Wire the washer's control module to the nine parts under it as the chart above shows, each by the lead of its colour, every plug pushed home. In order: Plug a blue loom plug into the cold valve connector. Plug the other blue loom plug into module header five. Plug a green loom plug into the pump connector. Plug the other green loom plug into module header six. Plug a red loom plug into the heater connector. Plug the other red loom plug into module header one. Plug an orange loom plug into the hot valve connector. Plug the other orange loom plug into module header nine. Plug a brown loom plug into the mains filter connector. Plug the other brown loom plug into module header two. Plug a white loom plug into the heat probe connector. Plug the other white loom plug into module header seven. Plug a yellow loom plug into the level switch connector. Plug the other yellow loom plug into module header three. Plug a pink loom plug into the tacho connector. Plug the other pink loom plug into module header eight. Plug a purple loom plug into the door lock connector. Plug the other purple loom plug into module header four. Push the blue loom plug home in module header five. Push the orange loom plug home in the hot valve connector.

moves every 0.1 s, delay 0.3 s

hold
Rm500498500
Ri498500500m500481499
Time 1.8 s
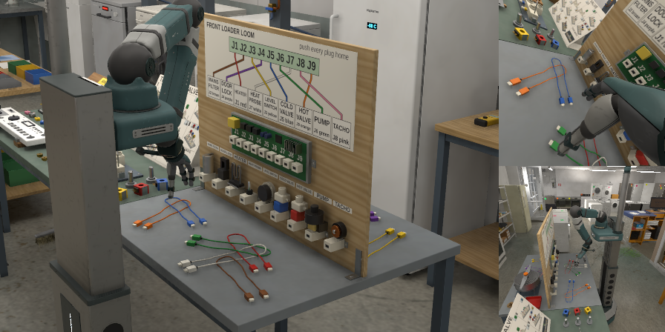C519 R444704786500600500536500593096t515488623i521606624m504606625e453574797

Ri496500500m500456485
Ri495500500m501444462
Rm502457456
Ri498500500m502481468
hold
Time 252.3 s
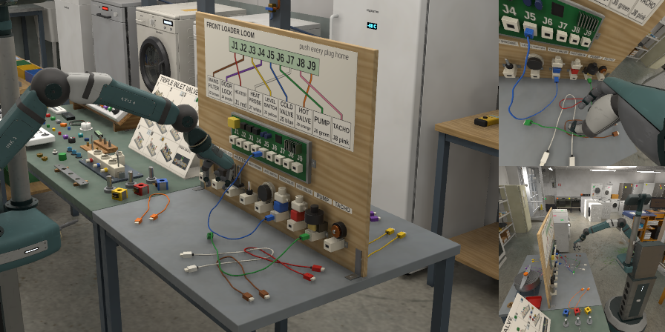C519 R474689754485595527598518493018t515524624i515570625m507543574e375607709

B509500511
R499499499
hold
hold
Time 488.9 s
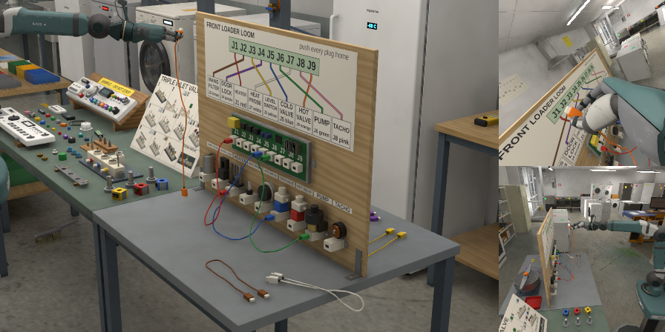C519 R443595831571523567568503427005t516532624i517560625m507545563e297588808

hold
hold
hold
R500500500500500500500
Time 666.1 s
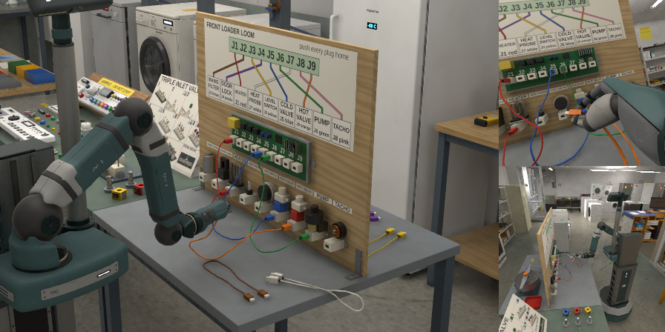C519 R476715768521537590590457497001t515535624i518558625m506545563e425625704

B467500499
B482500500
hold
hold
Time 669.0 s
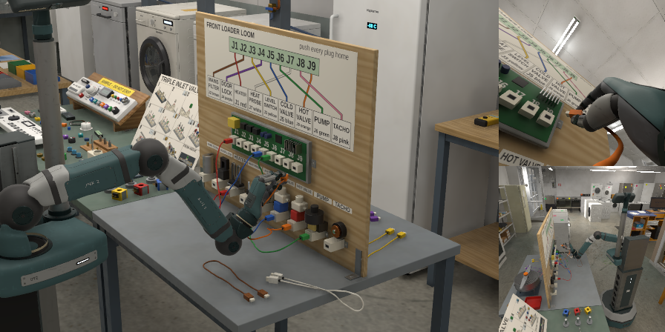C519 R524685755582481554492403477001t515535624i516558625m506545563e434654706

hold
hold
hold
R500499506494504501500t501513496i502488496
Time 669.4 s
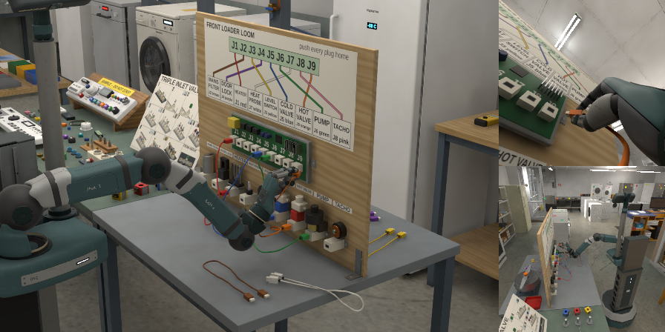C519 R530683757582481553493403477001t515535624i516558625m506545563e435658706

R501499510489507502500t501511497i502489497
R503498511492505501500t501510497i502490497
R504500509i502490497
R503500506t501509497i501491497
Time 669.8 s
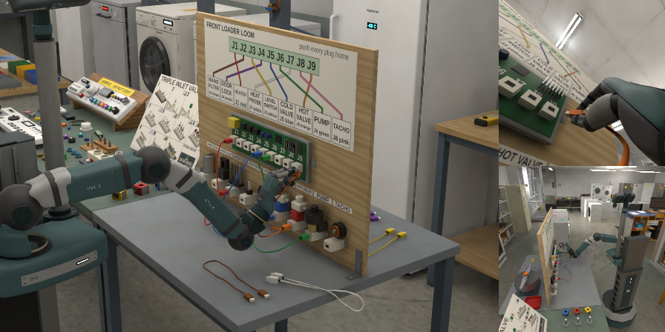C519 R530684757583482553493403478001t515535624i516558625m506545563e434657706

R499500504
R496500502
R496500501500499501500t501509498
R496500501i501492498
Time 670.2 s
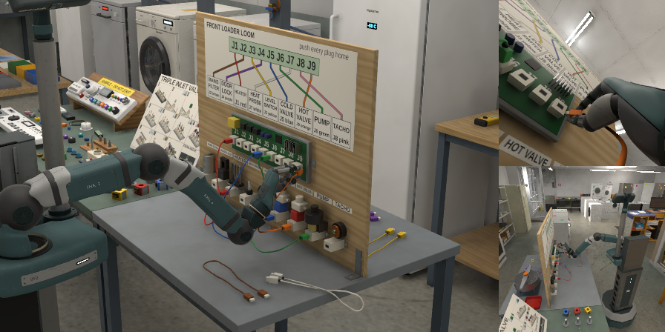C519 R532683762586488550493401488002t515535625i516558626m506545563e434656708

R495499502m500500501
R495499503
R496499503
R496499502500499499500i502491497
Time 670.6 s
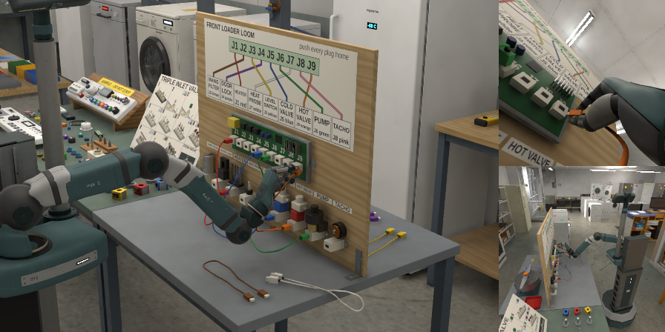C519 R530684762586489550494401488002t515534625i516558626m506545563e433655708

R496500502
R498500502
hold
hold
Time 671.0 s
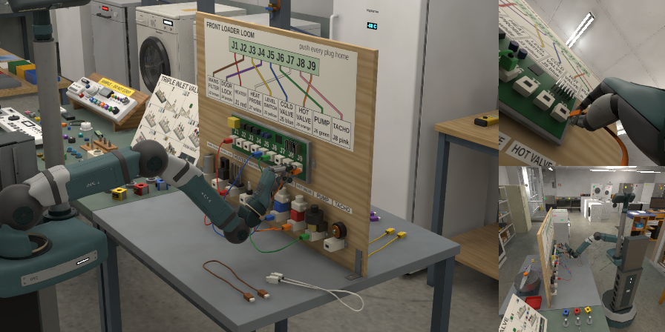C519 R529683763585488551494401488002t515535625i516558626m506545564e433654709

hold
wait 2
R497500498500500500500t502510497i501490497m500499501
R494500495t502515495i502485495
R492500496t502517495i502484494m500500499
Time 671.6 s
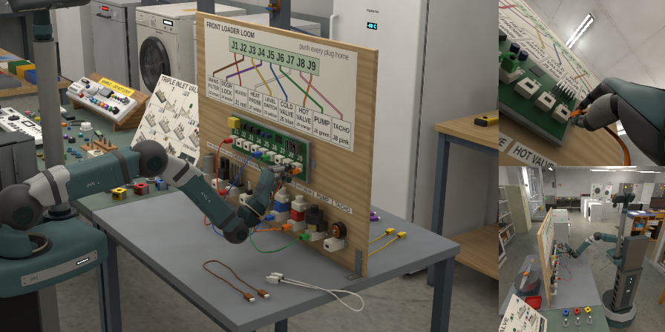C519 R528683764585488551494401488002t514535625i517558626m506545564e433654709

R492499499
R492499504500499500500i502484494
R493500507500498500500t502517494i503483494
R494500508
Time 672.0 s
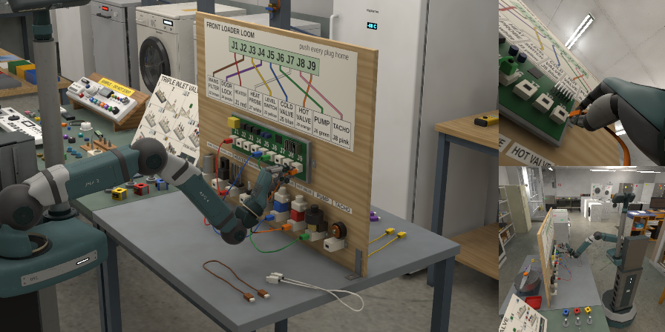C519 R526684762585488551494401488001t514535625i516558626m506544564e432652709

R496500507500499500500
hold
R499500501
hold
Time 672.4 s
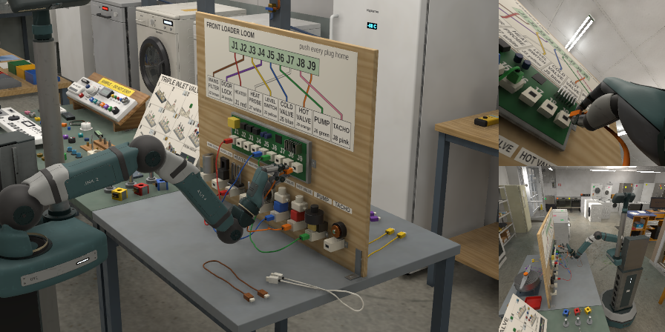C519 R523683765584488552494401488001t514536625i516558626m506545563e431651710

hold
R502500498503497501500
R505501496506495503500
R506501497505496502500
R504500501
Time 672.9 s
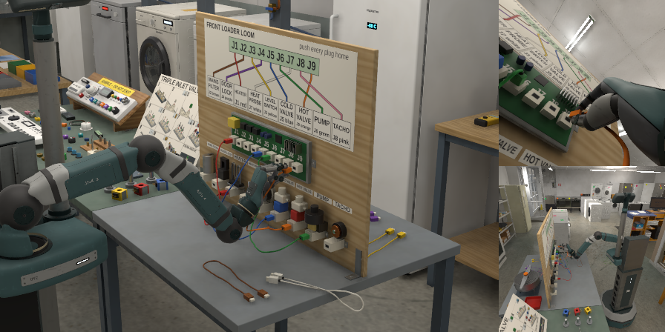C519 R523684766584488553494401488001t514536625i517558626m506545563e431651710

R503500503
R503499503
R502499502
R501499502
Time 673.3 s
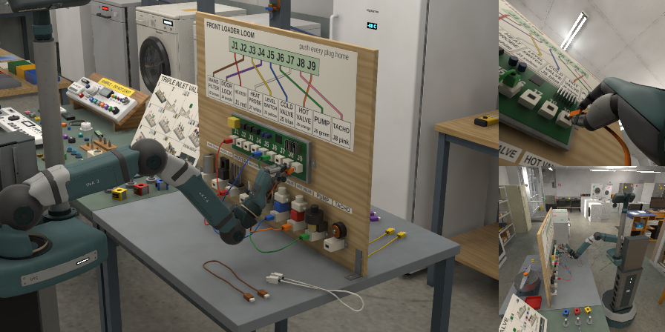C519 R525684765581487557497402481001t514536625i517558626m506545563e432654710

R501499503500500500500
R500500504500499500500
R499500504
R500499505
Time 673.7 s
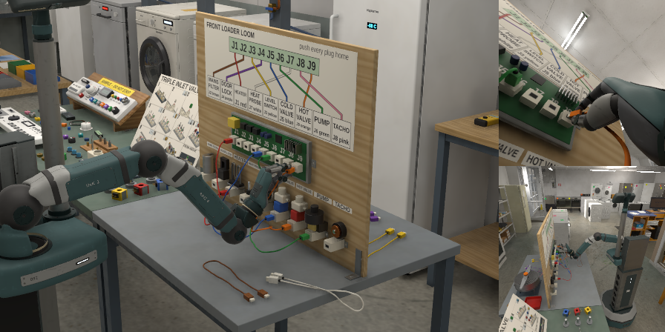C519 R525684766581487557497402482001t514536625i517558626m506545563e432655710

hold
R501500504
hold
hold
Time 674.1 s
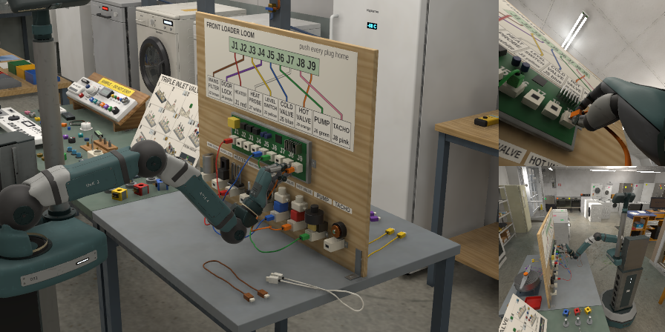C519 R525684767581487557497402481000t513536624i517558626m506545563e432655710

hold
R501500503500499501500
R500500503501499501500t504514495i502484494
R499500503501498501500i502485495
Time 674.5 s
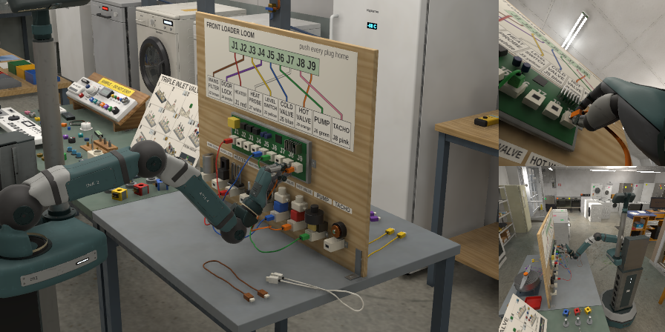C519 R525684768581487557497402481000t513536624i517558626m506545563e432655711

R499500503502498501500t504514496
R499499503502498501500t503513496i502486495
R500500503501498501500
R500500503
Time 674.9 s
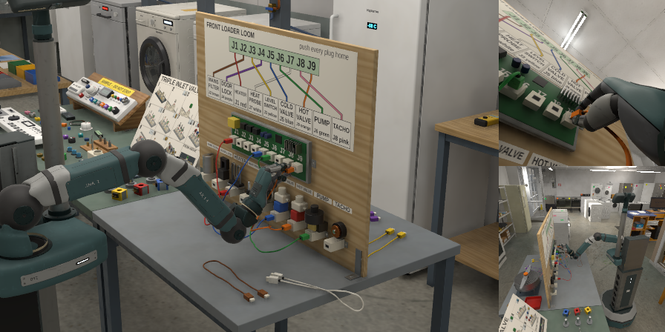C519 R525684768580487559499402480001t513536624i516558626m506545563e432654711

hold
hold
Rt505521493i504479491m500500501
Rt506531486i506469484
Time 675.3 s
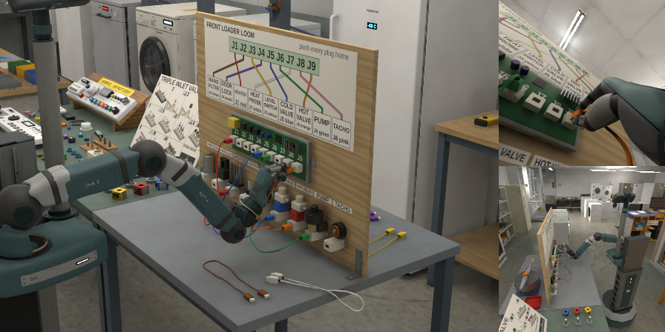C519 R524684768579487560500402479001t512536624i516558626m506545563e432655711

Rt507534484i504466481
R501499503i500468482
R502499502500500499500m500500499
R503500502501500499500t515531486
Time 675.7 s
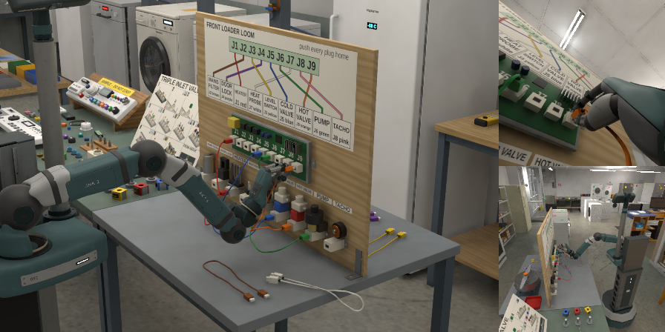C519 R524684768579487560500402479000t507539623i521556626m506545564e432655711

R504500502501500498500
R504501502501500498500
R505502502501500499500
R504501503501499499500
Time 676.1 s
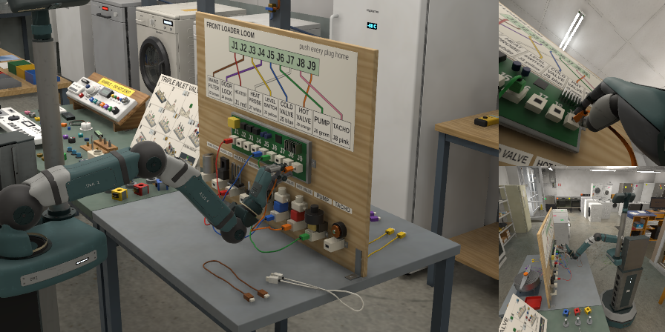C519 R524684769579486560499402478000t500540622i518551624m506545563e432656711

Rt521525490i504480488
R504501502500500500500t521521492i503483490
Rt520517496i502487494m500500501
Rt520512498i501492496m500499502
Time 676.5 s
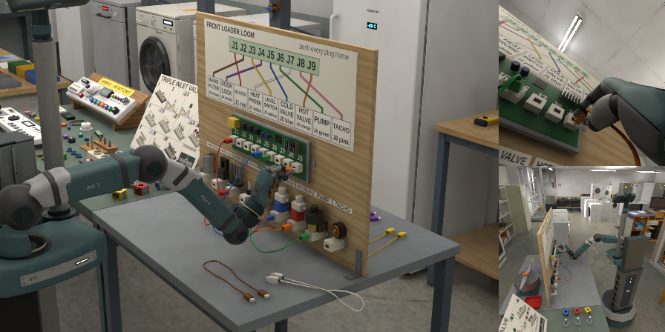C519 R525684769578482560497403476000t496546618i519544621m506545562e432658711

R503501503t519507500i500496498m500499503
R502501502t519503502i499500500m500499504
R501501501
R500500500m500500504
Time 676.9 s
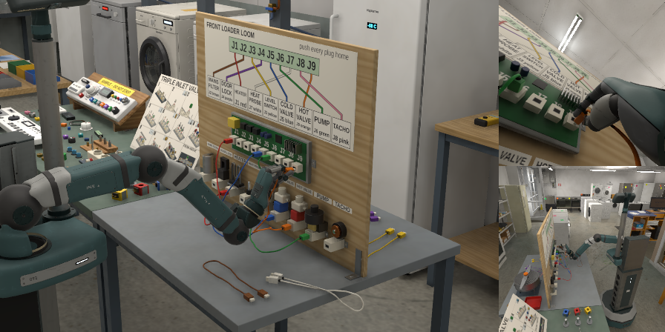C519 R525684769578482560496403476000t497545619i519545622m506545563e432659711

R498500499t519507501i500496499
R496500498
R494500497t519509500i501495498
R493499495t519511499i501494497
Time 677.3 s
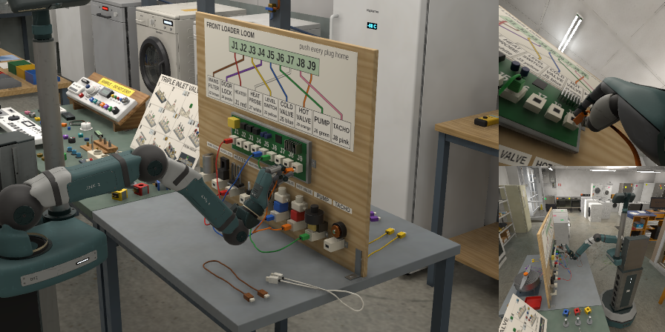C519 R525684769578483560497403476000t497542620i518547623m506544567e432658711

R492499495
R495500497t519513498i501492496
R498500499
Rt520515497i502491496m500500499
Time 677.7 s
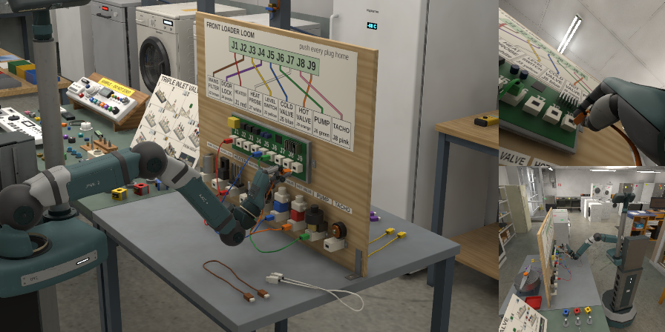C519 R522684767578483560497403476000t497542620i518546623m506544568e432656711

Rt520516497i502490495
R499499499
R493501495t518515496i500488494m500500499
R487502491
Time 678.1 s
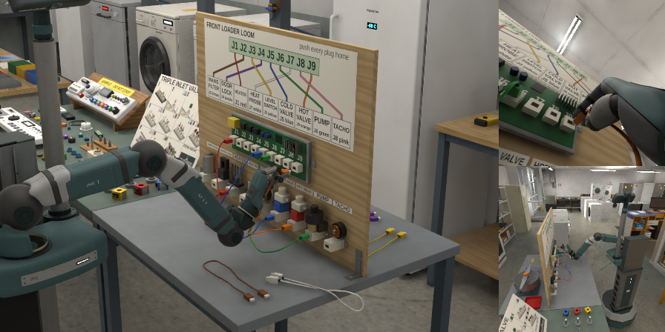C519 R521684767578483560497403476000t498544620i520545623m506544568e432655711

R485502489t520518495i502486493
R486502490500500500500
R491501494t521520494i503485492m500500498
Rt521521493i503484491
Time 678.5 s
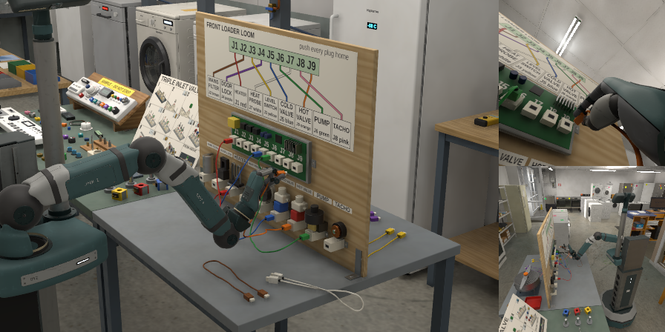C519 R517685764578483560497403476000t496544620i518545623m506545567e431652710

hold
Rt521522492i503483490
Rt521523492i503482490m500500498
R498500499t521524491i503482489
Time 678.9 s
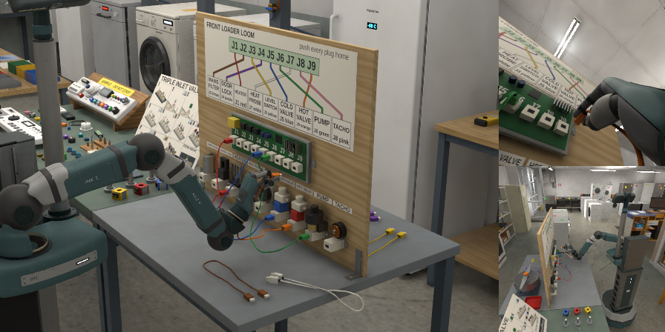C519 R514685762578483560497403476000t496544620i518544622m506545566e431650710

R488503493500500501500t521524491i503481489
R477506488500498503500t522525490i504481488
R468510493500494510500
R464515502500489518500t522526489i504481487m500500498
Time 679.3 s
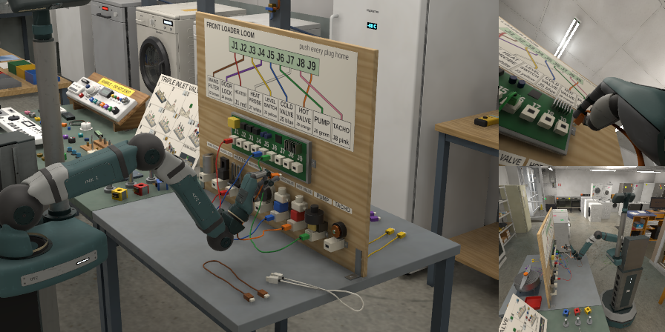C519 R514685762578483560497403476000t496545619i519543622m506545565e431650710

R465518509500486524500
R467518512500486526500
R468519513501487526500t516514494i501497499
R468519513501488526500i499502502
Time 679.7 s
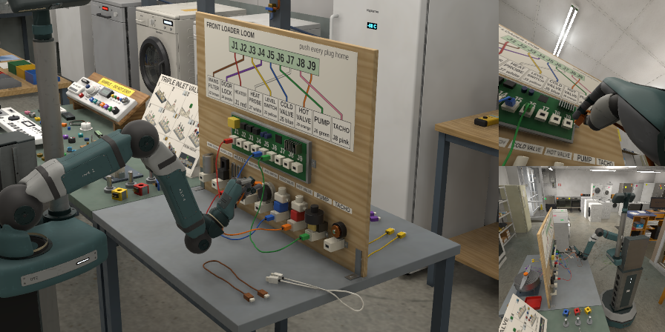C519 R501690760575494566514404477000t496547618i519539620m506545565e428641710

R468520512500490528500
R469520510499491528500t510511495i500501501
R469521510498493528500
R471523510497494528500t508510495
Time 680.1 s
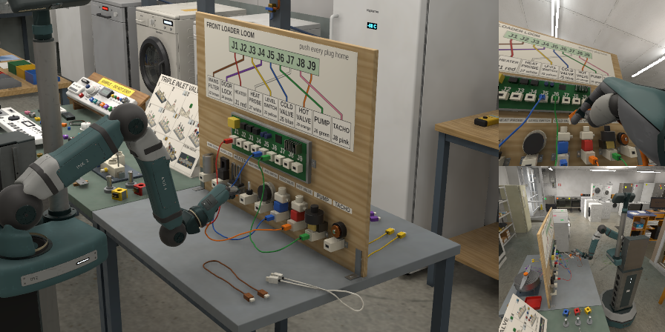C519 R485701766555522581558421482000t508558615i522526611m506547563e421631712

R473524510494496528500
R474525510492497528500
R475526511490498528500
R477528511489498526500
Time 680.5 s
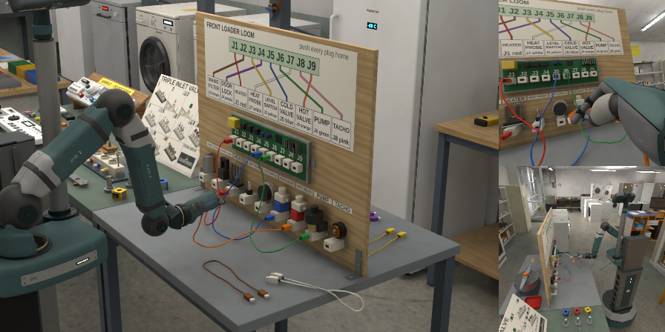C519 R473710770535540585584447490000t510559615i522526612m506547564e413621712

R481532512489499521500
R486535512491499516500
R492529510495499509500
R496519506t507509496
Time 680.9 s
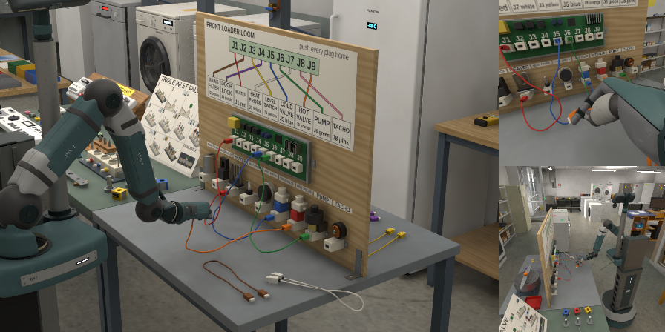C519 R461724775509562578599489497000t510560615i522526612m506547564e406615713

R499509503
hold
Rm500498500
hold
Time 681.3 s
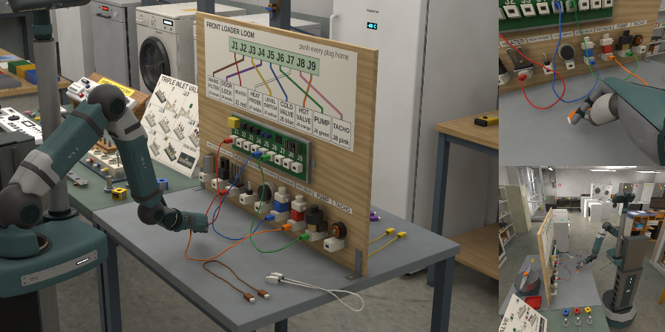C519 R457735779501567574600500499000t510560615i522526612m506547564e407619717

hold
hold
hold
Rt507506497i499502502m500498500
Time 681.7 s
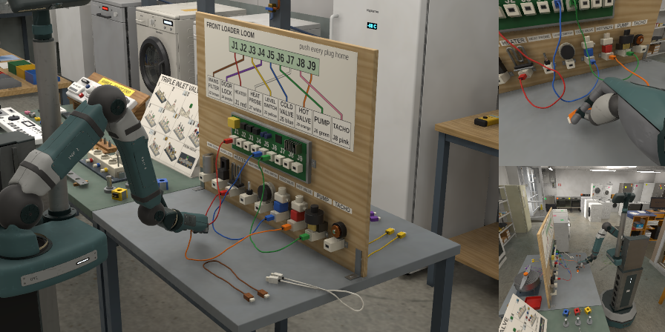C519 R457736779501567574600500499000t510560615i522527612m506548564e407620717

Rt505496503i497513508m500496504
Rt503483507i495526512m500495508
Rt502477509i494531513m500497508
Rt503474509i494535513m501498507
Rt505472509i494538512m501499505
